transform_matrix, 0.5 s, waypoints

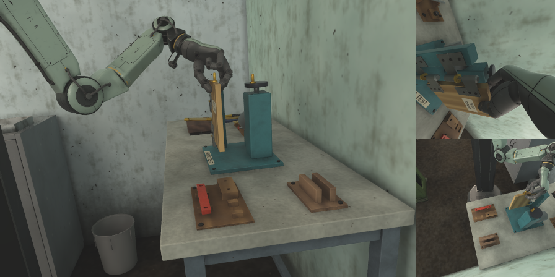R 533 240 236, 18 -67 -72, 97 23 2, 10, tips 19 41 149, 31 69 150, 8 70 150, -14 52 68. Camera 627 -657 339, -13 95 -27, 99 11 -8
matrix: -0.147 0.974 0.175 0.533 0.702 0.227 -0.675 0.240 -0.697 0.024 -0.717 0.236; gripper: 0.010; thumb: 0.019 0.041 0.149; index: 0.031 0.069 0.150; middle: 0.008 0.070 0.150; ring: -0.014 0.052 0.068

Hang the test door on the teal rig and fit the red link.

matrix: -0.147 0.973 0.175 0.532 0.702 0.227 -0.675 0.242 -0.697 0.024 -0.717 0.228; gripper: 0.000; thumb: 0.020 0.057 0.144; index: 0.029 0.062 0.147; middle: 0.008 0.062 0.146
